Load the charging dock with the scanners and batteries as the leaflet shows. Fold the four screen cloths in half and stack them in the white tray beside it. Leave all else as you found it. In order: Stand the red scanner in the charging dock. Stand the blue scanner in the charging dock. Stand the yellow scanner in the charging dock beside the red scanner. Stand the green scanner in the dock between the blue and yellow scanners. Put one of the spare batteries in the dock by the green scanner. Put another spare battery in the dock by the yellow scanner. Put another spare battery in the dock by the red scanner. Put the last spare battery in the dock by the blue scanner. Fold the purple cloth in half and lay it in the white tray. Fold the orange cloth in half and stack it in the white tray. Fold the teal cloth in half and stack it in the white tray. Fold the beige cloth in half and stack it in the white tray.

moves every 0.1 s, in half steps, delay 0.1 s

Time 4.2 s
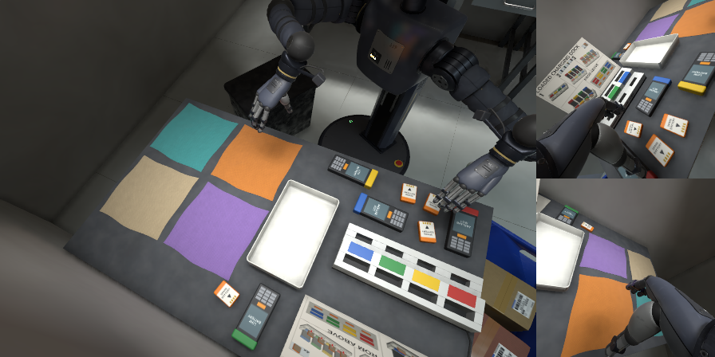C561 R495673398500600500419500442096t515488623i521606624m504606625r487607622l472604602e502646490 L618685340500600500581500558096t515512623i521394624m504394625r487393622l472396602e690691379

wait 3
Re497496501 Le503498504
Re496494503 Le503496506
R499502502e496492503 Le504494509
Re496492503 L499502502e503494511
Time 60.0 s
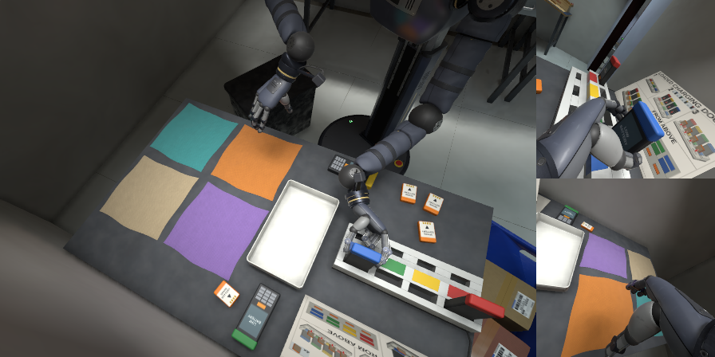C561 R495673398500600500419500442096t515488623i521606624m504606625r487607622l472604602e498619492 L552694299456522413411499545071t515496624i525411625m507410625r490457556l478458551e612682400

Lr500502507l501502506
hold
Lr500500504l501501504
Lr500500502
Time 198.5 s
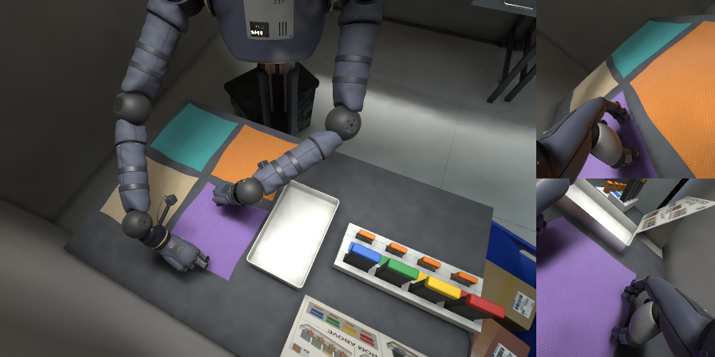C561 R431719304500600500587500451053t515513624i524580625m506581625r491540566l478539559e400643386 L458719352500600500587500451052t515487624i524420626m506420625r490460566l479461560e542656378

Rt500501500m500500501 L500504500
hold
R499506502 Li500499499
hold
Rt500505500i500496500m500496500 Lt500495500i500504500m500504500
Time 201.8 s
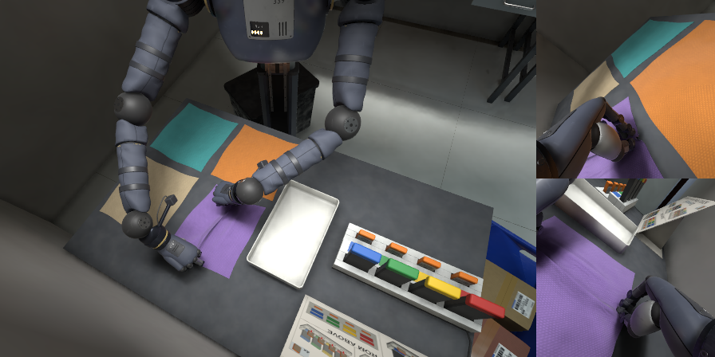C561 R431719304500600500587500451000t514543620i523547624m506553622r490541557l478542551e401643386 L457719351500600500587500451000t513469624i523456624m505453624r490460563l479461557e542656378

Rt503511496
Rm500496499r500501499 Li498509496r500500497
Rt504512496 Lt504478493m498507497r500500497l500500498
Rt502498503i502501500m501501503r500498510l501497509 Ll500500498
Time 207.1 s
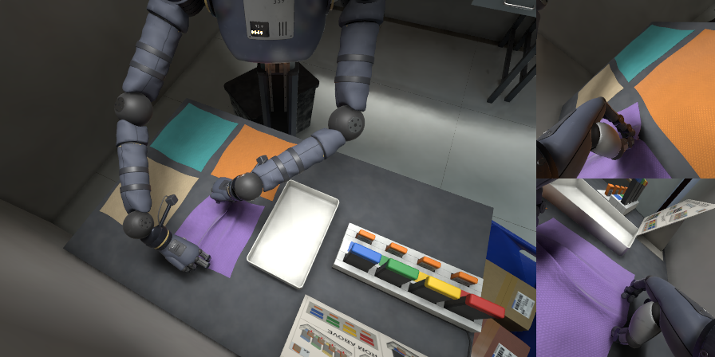C561 R433719304501600500588499453053t515512624i524580626m507580625r490540566l479539559e401643385 L457713351499600500587500452000t513467624i522457623m507455624r490457556l478458550e544654376

hold
Ri500495500m500495500
Rt500501500i500494500m500495500
Ri500494500m500495500
Ri500494500m500495500
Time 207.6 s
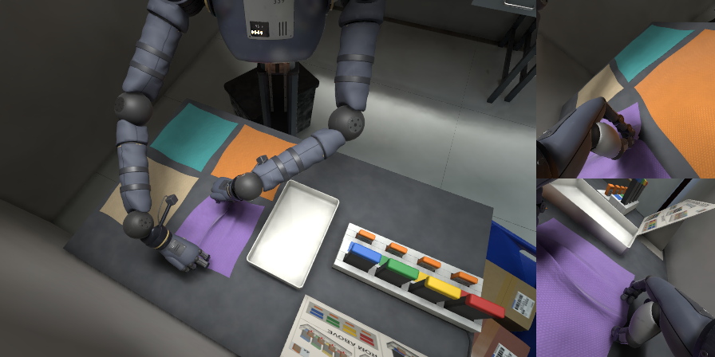C561 R433719304501600500588499453048t515513624i524575626m507576625r490540566l479539559e401643385 L457713351499600500587500452000t513467624i522457623m507455624r490457556l478458550e544654376

Ri500493499m500494499
Ri500492499m500494499
Rm500495500
Ri500495500m500496500
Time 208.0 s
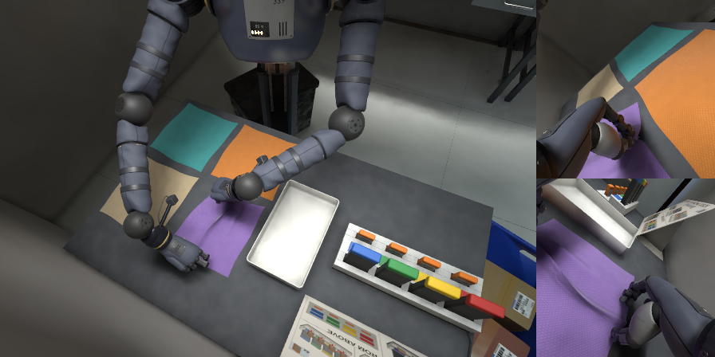C561 R433719304501600499588499453042t515512624i524569625m507569625r490540566l479539559e401643385 L457713351499600500587500452000t513467624i522457623m507455624r490457556l478458550e544654376

Rt500501500i500496500m500496500
Ri500496500m500495500
Ri500495500m500495500
Ri500494500m500495500
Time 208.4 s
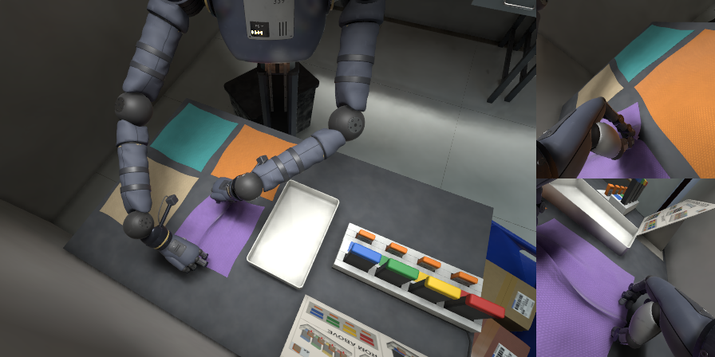C561 R433719304501600500588499453038t515512624i524564626m507565625r490540566l479539559e401643385 L457713351499600500587500452000t513467624i522457623m507455624r490457556l478458550e544654376

Ri499493499m500495500
Ri499498499m500495500
Rm500495500
Rm500495500
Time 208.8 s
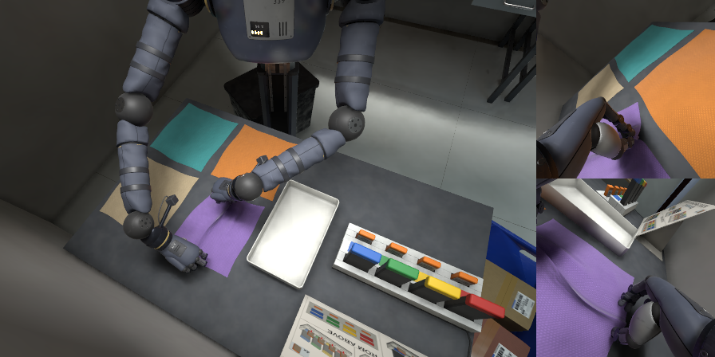C561 R433719304502600499588498453033t515512624i524562626m507558625r490540566l479539559e401643385 L457713351499600500587500452000t513467624i522457623m507455624r490457556l478458550e544654376

Rm500495500
Rm500497500
Rt500509500i500498500m499497499
Rt500514499i500496499m499496498r500501498l500500498
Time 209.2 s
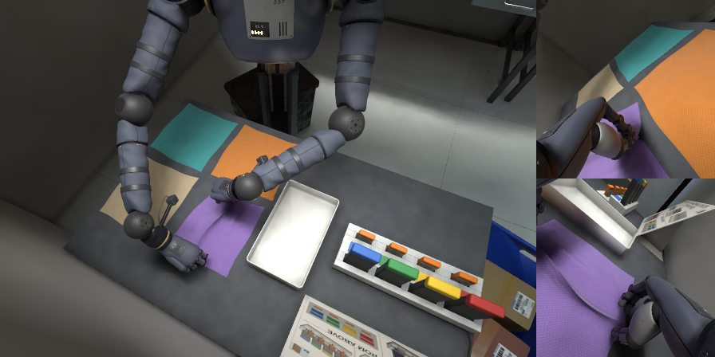C561 R433719304502600499588498453031t515512624i523561625m507555626r490540566l479539559e401643385 L458713351499600500587500452000t513467624i522457623m507455624r490457556l478458550e544654376

Rt501516498i499495498m499495497r500500497
Ri499495499m500495498l501500497
Rt501512499m500497499r500500497l501501497
Ri500498500m500498500r500500497
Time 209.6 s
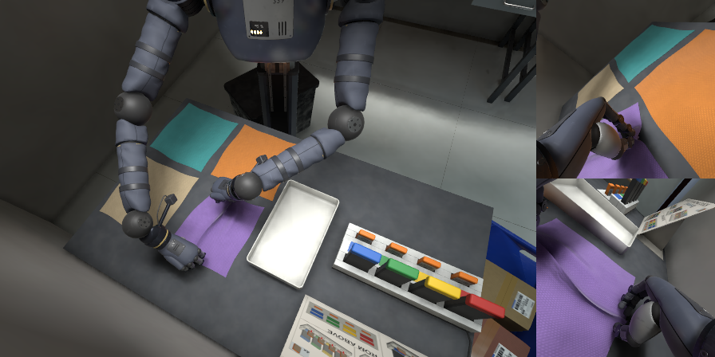C561 R432719305501600500588499453018t515519624i523555624m506550623r491540563l479539557e401643386 L457713352500600500587500451000t513467624i522457623m507455624r490457556l478458550e544654376

Rt500502501i501500501m500499502r500500504l500500503
R507508499i501499501m500499502
Rm500498501l500499504
R502508501i500496500
